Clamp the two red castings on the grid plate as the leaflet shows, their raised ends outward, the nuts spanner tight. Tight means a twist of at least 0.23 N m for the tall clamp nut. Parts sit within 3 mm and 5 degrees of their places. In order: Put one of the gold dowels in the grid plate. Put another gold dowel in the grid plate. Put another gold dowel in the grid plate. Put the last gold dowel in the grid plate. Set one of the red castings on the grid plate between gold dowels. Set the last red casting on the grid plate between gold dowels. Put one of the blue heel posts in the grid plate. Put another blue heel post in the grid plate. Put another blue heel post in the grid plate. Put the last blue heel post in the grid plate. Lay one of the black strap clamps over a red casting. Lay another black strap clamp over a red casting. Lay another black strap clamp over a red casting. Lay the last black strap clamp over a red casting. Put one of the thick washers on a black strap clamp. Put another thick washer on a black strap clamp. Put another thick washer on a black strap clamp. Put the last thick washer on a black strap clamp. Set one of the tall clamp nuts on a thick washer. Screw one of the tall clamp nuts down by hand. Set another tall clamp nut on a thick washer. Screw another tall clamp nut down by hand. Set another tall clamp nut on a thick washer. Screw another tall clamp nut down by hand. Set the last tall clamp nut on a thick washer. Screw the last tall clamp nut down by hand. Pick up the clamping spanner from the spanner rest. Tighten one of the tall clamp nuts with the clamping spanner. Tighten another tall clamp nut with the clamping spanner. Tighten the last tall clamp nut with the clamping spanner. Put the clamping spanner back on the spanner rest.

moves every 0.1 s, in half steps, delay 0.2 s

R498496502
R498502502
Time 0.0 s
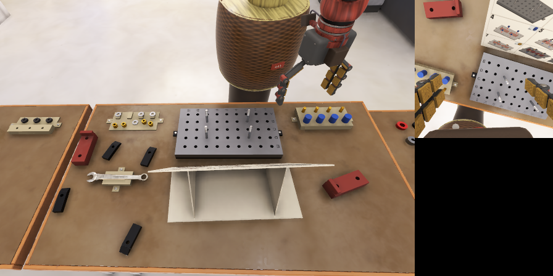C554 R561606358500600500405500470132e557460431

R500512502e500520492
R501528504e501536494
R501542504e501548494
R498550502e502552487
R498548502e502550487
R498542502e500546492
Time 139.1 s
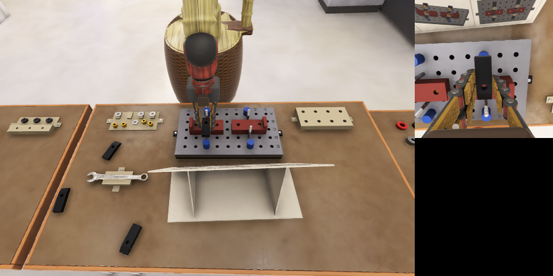C554 R494646372500600501400500503027e492491433

hold
R498498501
R497502502
R497506502499500498500
R498508501
R498508501
R498508501
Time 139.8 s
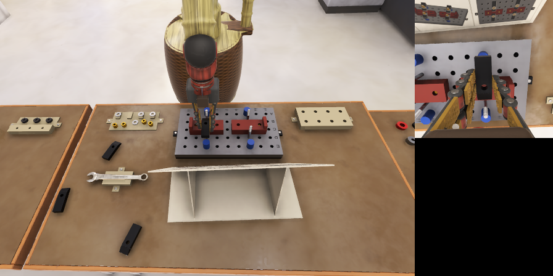C554 R494647371501600500400501503027e492491432

R497506502
R498506504
R499506503
R499506503
R498506501
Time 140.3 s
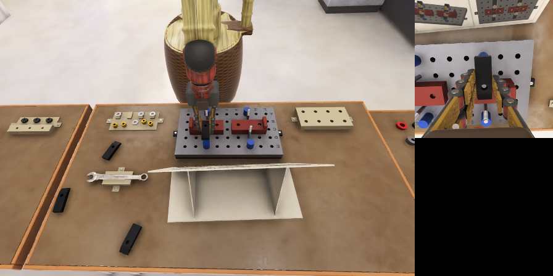C554 R494650371501600500400501503027e491493430

R497506502
R497508502
R499508503
R499508503
R499506503
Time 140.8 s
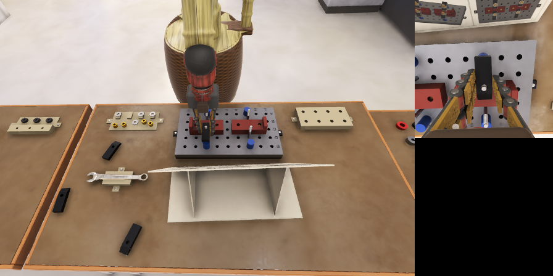C554 R494653371501600500400501503027e491494428

R497506502
R497506502
R498506501
R499506503
R499506503
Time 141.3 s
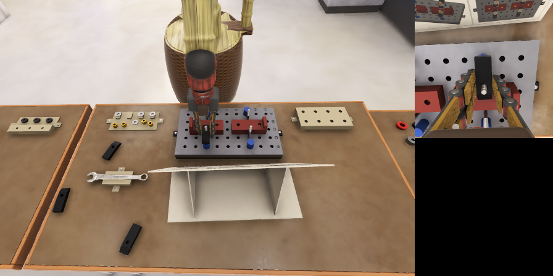C554 R494656371501600500400501503027e491496426

hold
hold
R498500501499500498511
hold
hold
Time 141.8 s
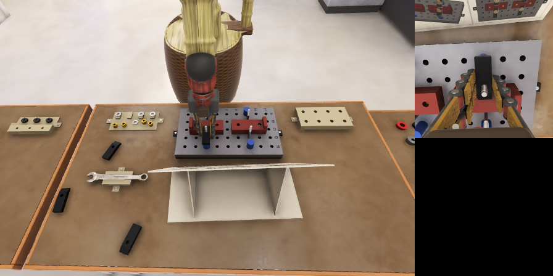C554 R494658371501600500400501503027e492497425

hold
hold
hold
R498492504
R498474504
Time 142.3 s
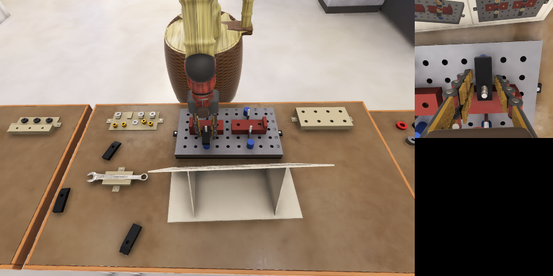C554 R494658371501600500400501503038e491497425

R494452501
R475432494500502500500
R449430484501504502500
R421448472501506502500
R403472464500508500500
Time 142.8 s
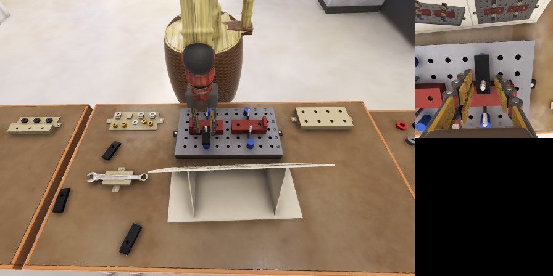C554 R492650371501600500400501504038e491493430

R394490462502510499500
R394494458501510502500
R398498453499508503500
R403498445499508503500
R410496434499508503500
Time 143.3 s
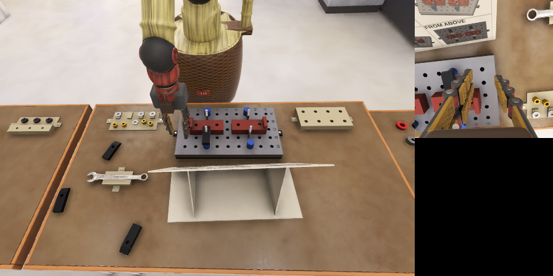C554 R469643361502600501401502511038e480493428

R421496424499508503500
R434498411499508503500
R446498404499510503500
R461496398499510503500
R473496395498508501500
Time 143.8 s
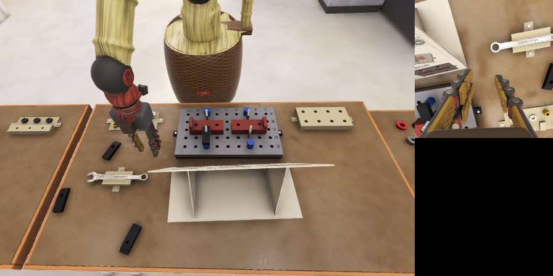C554 R448643343502600501402501518038e469501417

R483496392498508501500
R487496391498508501500
R489500390497508502500
R489510395497508502500
R489530407498508501500
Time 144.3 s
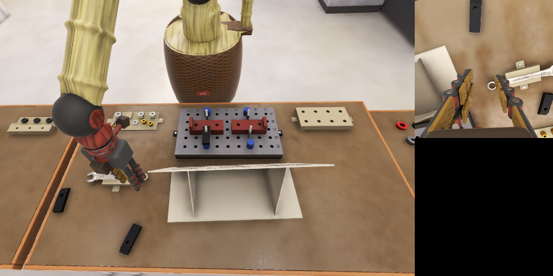C554 R440643315501600502403501526038e465516400

R491548422498508501500
R495560447496508500500
R499560470496506500500
R499548491
R502534499
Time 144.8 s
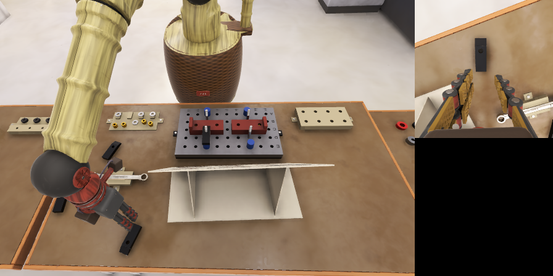C554 R438653293501600502405500532038e463538385

R502516503
hold
hold
hold
hold
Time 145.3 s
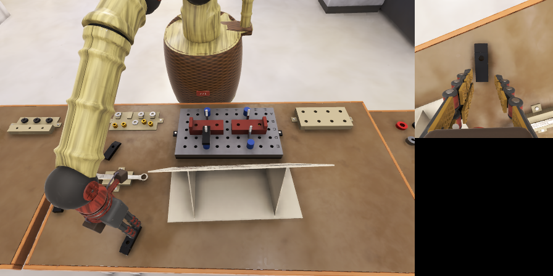C554 R438661291501600500406501534038e462544383

hold
R504496502
hold
R504494502
hold
R502496503
hold
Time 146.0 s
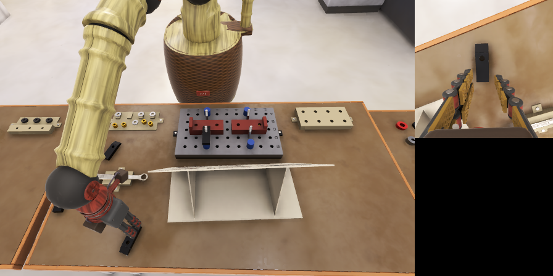C554 R438661291501600500406501533038e463544383

R501502497
R498510489500502500500
R496522481
R494530474500502500500
R494536478
R497536488498502501500
